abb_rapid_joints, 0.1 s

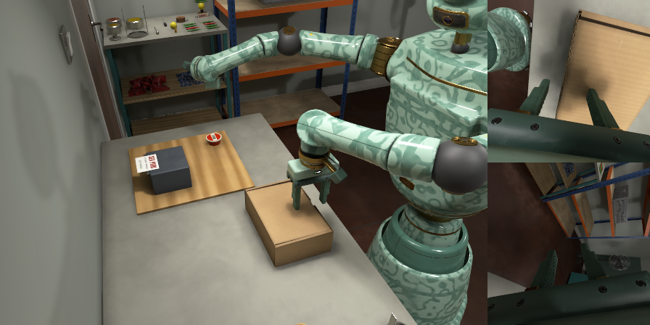R joints 110 47 -117 51 110 -143 82, 512 -635 1017, -44 -77 -47, -22 -41 88, 39. L joints 111 16 -102 91 -111 97 -51, 507 38 938, 1 0 -100, 100 -8 1, 61. Torso joints 261. Base. Camera 901 657 1575, -28 -76 -58, -93 37 -4
T_ROB_R: MoveAbsJ [110.1,46.9,-117.3,51.3,110.1,-143.1,81.7], vmax, fine, tool0;
T_ROB_R: g_MoveTo 39.2;
T_ROB_L: MoveAbsJ [110.5,16.5,-101.5,90.9,-111.0,97.0,-50.9], vmax, fine, tool0;
T_ROB_L: g_MoveTo 61.0;
Set_torso [261.5];
Set_base [0.0,0.0,0.0];

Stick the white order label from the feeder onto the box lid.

T_ROB_R: MoveAbsJ [110.1,46.9,-117.3,51.4,110.2,-143.2,81.8], vmax, fine, tool0;
T_ROB_L: MoveAbsJ [111.9,16.5,-101.2,90.6,-110.0,98.3,-51.8], vmax, fine, tool0;
T_ROB_L: g_MoveTo 61.1;
Set_base [0.0,-0.1,0.0];
